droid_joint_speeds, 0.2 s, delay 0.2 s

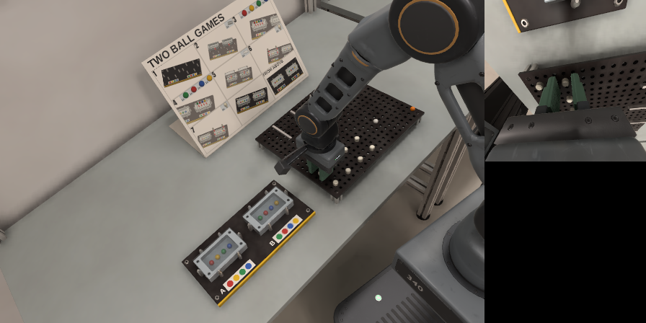R joints 77 29 124 0 27 -86, 144 -360 20, 0 0 -100, 17 -99 0, 22. Torso joints 503. Base. Camera 459 50 751, -19 -59 -78, -83 52 -19

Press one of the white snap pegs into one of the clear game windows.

[0.00, 0.00, 0.00, 0.00, 0.00, 0.00, 1.00, 0.000, 0.000, 0.000, 0.00]
